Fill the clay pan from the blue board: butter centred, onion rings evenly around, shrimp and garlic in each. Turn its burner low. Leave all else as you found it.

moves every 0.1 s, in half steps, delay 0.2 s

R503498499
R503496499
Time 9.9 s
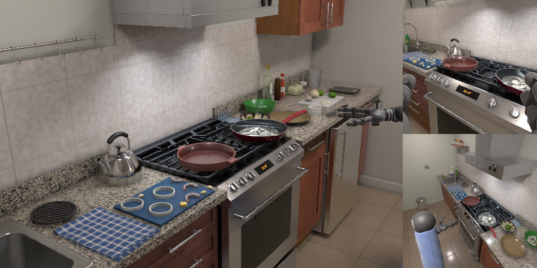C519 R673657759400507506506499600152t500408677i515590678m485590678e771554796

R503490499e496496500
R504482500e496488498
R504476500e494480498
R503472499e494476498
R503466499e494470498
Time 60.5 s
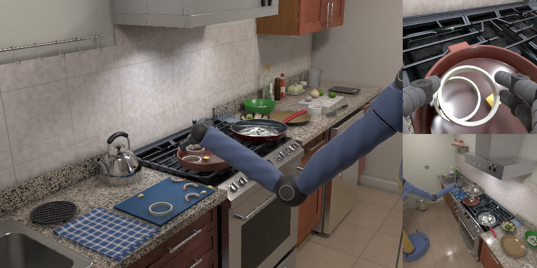C519 R493684746480561577594490533081t500446677i515545678m485554678e585679611

R551512570503510499500
R542520556503510499500
R530516538
R516506515500502500500
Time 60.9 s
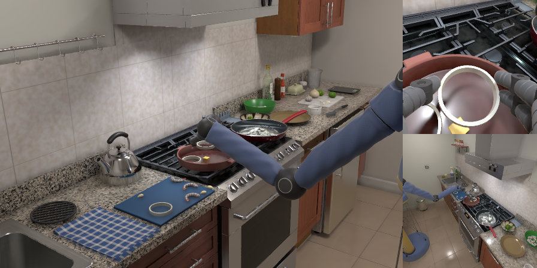C519 R505686763487561578597490524081t500446677i515545678m485554678e587677621

R506498500
hold
hold
hold
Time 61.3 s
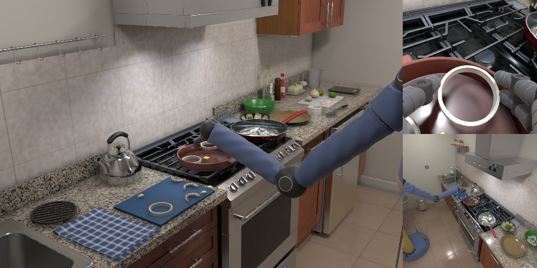C519 R509689769489561579597490521081t500446677i515545678m485554678e588677624

R501512498
R501528498e509506506
R501534498
R503528499
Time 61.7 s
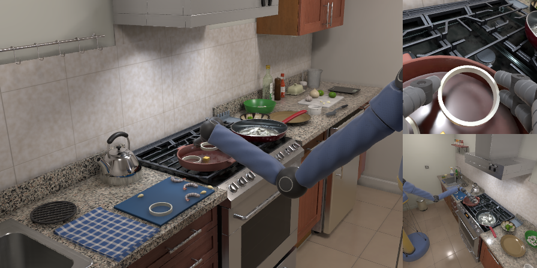C519 R509691769489561579597490521081t500446677i515545678m485554678e588678624

R502520496499500502500
R503512497
R503504497
hold
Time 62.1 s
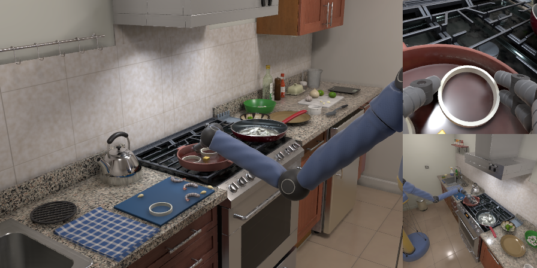C519 R509698769489561578597490521081t500446677i515545678m485554678e590680623

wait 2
Rt500502500m500497500
Rt500501500m500499500
Rt500498500i500502500m500502500
Rt500497500i500503500m500503500
Rt500496500i500505500m500504500
Rt500492500i500512500m500507500
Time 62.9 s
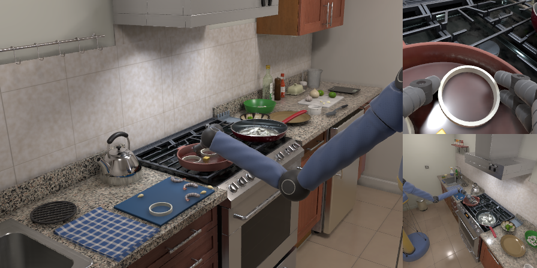C519 R509698769489561578597490521083t500445677i515545678m485556678e590680623

Rt500495500i500513500m500504500
Rm500501500
hold
hold
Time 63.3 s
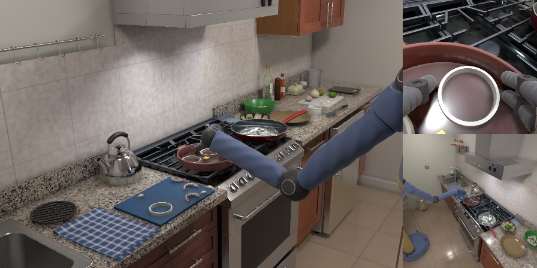C519 R509698769489561578597490521098t500438677i515557678m485561678e590680623

R502484496
R500466494
R495448481500494500500
R487438458499486497500
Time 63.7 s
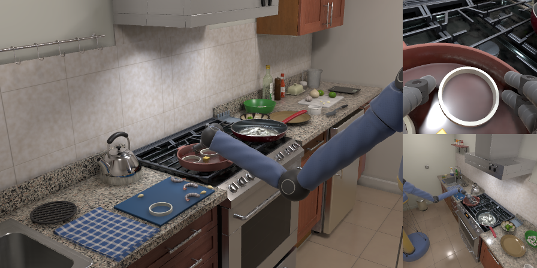C519 R509697768489561578597490521099t500439677i515560678m485560678e590680623

R478442431497478497500e502508479
R473454413497474497500e508516471
R469472406497472497500e509520461
R464486401495470496500e509520456
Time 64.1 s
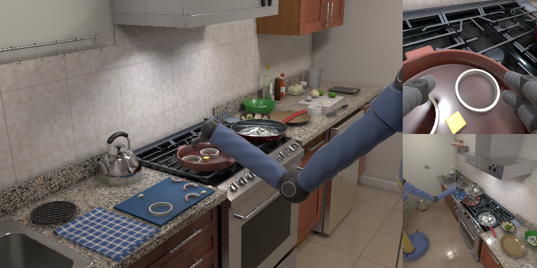C519 R505686758481562576594489533099t500438677i515560678m485560678e589680620

R465492400495470496500e511518457
R465496400495472496500e511518457
R466496398497472497500e511516457
R466496398496472498500e510514459
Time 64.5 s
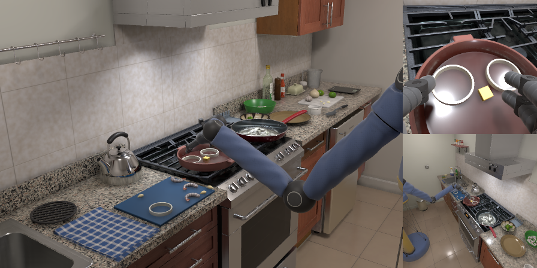C519 R497683737467565569584487552099t500439677i515560678m485560678e592685610

R465496400494472498500e507512462
R465496400495472496500e504508465
R465496400495472496500e503506467
R465496400495472496500e504506469
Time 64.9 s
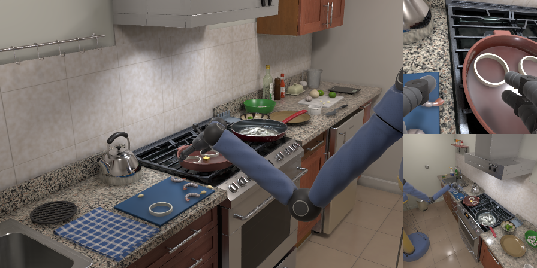C519 R489683715456568559572487569099t500438677i515560678m485560678e595689601

R464496401495470496500e503504471
R464496401495470496500e499502471
R464496401494472498500e499502471
R463496399494472498500
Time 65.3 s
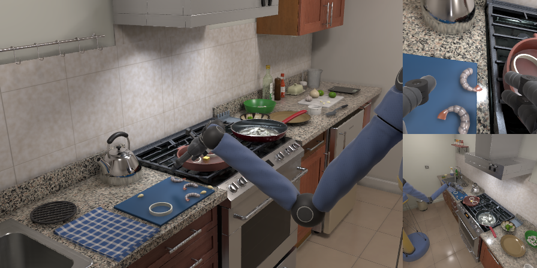C519 R480683694447571547555487582099t500438677i515560678m485560678e596690594

R463500399495470496500
R465506400497470497500
R466516402496470498500
R466524404494470498500
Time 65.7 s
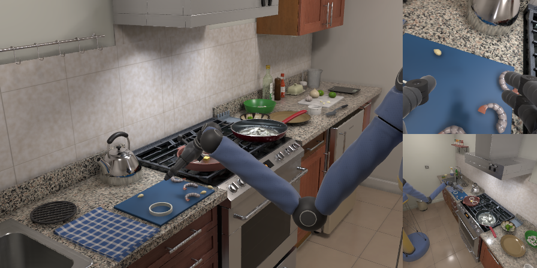C519 R472684672440573533537488592099t500438677i515560678m485560678e597691589

R469530407495472496500
R470532414497474497500
R473530422496476498500
R479526435496480498500
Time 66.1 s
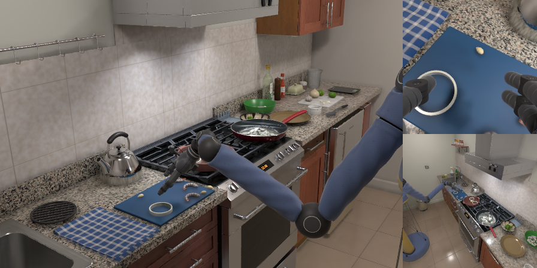C519 R465691652437576518517490598099t500438677i515560678m485560678e597691578

R488518456498486499500
R496506479
hold
hold
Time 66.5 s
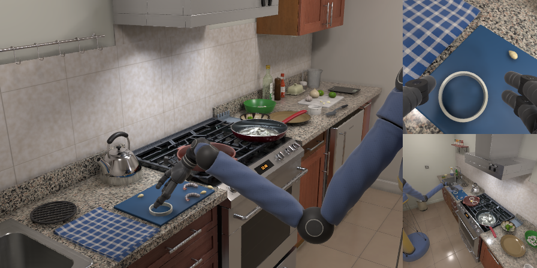C519 R460696640437577509504492600099t500438677i515560678m485560678e596689566

R502514494
R501532492
R501540492
R502534494
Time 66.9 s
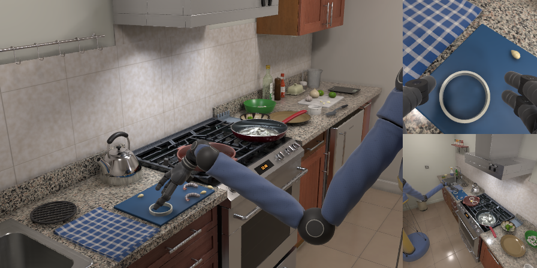C519 R460699639436577508504492600099t500438677i515560678m485560678e596689564

R503526497
R504516500
R504508500
hold
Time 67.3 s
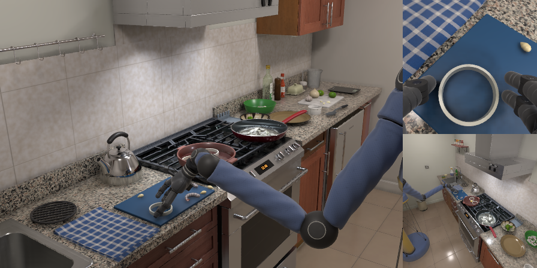C519 R460706639436577508504492600099t500438677i515560678m485560678e597688557

hold
Rt500507500i500495500m500492500
Rm500490500
Rt500506500i500495500
Rt500502500i500495500m500495500
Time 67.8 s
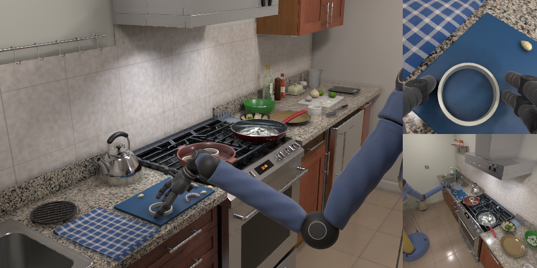C519 R460707639436576509504492600098t500439677i515559678m485560678e597687556

Ri500495500m500495500
Rt500497500i500499500m500499500
Rt500500501i500499500m500496500
Rt500501500
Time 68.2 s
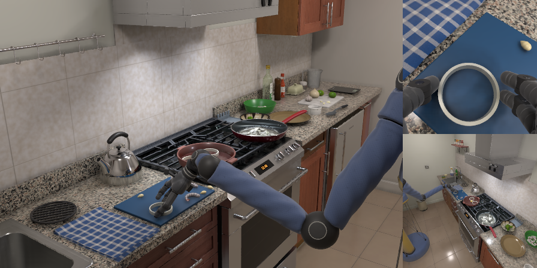C519 R460707639436576509504491600088t500444677i515553678m485556678e597688556

Rt500504500i500497500m500494500
hold
Ri500497500m500494500
Rt500503500i500497500m500493500
hold
R503496499
R503492499t500503500m500492500
R504482500
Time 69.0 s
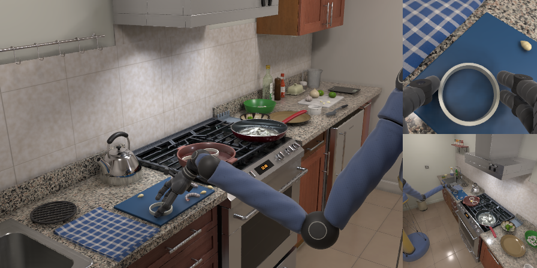C519 R460707639436577509504491600085t500445677i515548678m485555678e597688556

R505464504
R516450519500504500500
R528442542500508500500
R541444564500512500500
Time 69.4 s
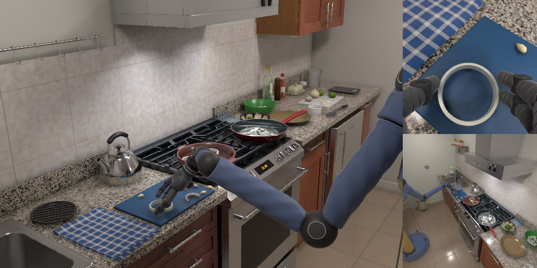C519 R461702640436577509504492600084t500445677i515548678m485554678e597688559

R546446577498514499500
R550450583498516499500
R552452584500516500500
R554460585500516500500
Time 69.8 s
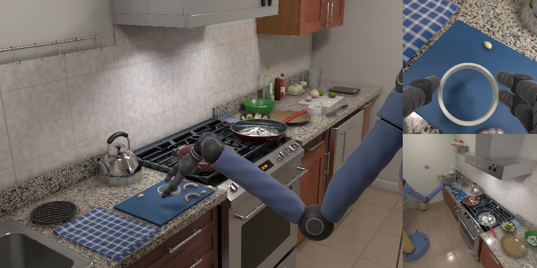C519 R469691654438577515514492599084t500445677i515548678m485554678e599692576

R555466589500516500500t500504500i500499500
R556476590500516500500
R558484591500516500500
R558490591500516500500
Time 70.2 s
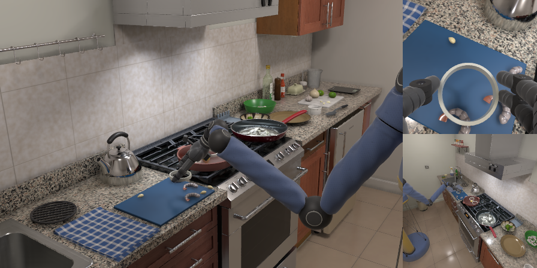C519 R480684673440576523526492596083t500445677i515548678m485554678e604696599

R556494590500516500500
R556496590500516500500
R559496589501516498500
R558496591501518498500
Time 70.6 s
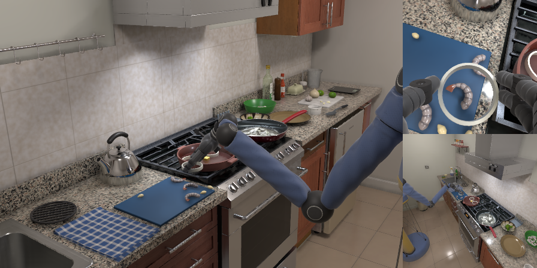C519 R492683693442576529537492593083t500445677i515548678m485554678e609697611

R558496591500518500500
R556496590500516500500
R557496588501516498500
R556500585503518499500
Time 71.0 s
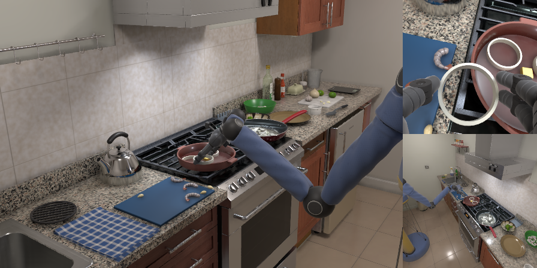C519 R504684713446577535548493588083t500445677i515547678m485554678e612696620

R554506585502518501500
R545514570500514500500
R537520554501512498500
R526520537503508499500
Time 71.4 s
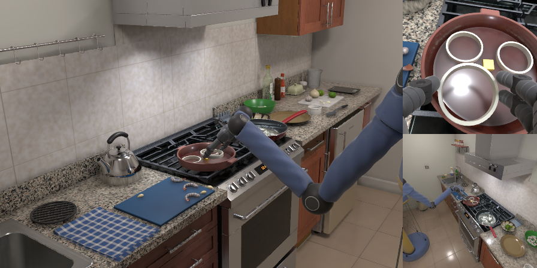C519 R515685732451577541557493582083t500445677i515547678m485554678e612695624

R514508514502504501500
hold
hold
hold
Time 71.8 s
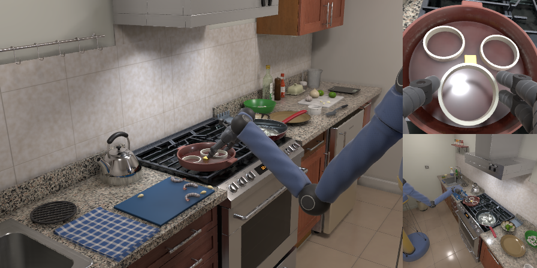C519 R519689739453577543561493579083t500445677i515547678m485554678e608694620

hold
hold
R502494496
hold
hold
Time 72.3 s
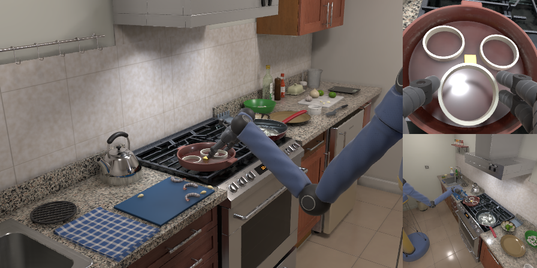C519 R519689739453577544561492579083t500445677i515547678m485554678e609694620

hold
R501512498
R502528496
R502532494
R502528496
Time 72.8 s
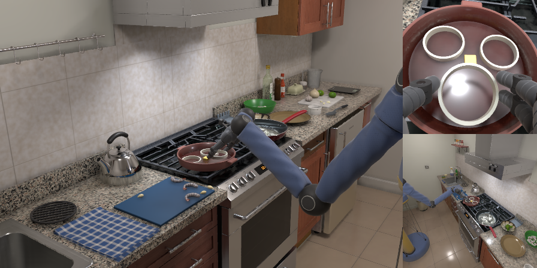C519 R519690739453577544561492579083t500445677i515547678m485554678e608694618

R503522499
R503516497
hold
hold
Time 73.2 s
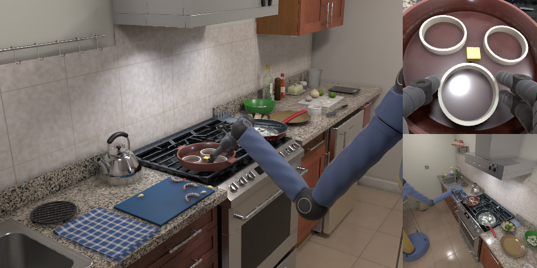C519 R519697738453577544561493579083t500445677i515547678m485554678e603693609

hold
R503496499t500502500m500497500
Rt500499500m500499500
Rt500498500i500502500m500502500
Rt500497500i500503500m500503500
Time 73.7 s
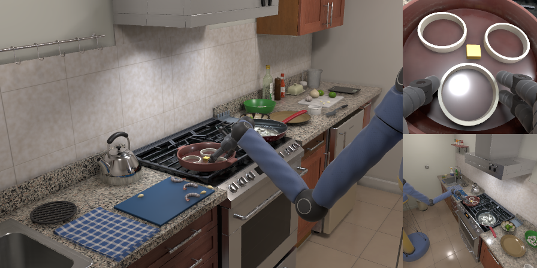C519 R519698738453577544561492579083t500445677i515547678m485554678e603693608

Rt500496500i500505500m500504500
Rt500494500i500511500m500506500
Rt500497500i500510500m500504500
hold
hold
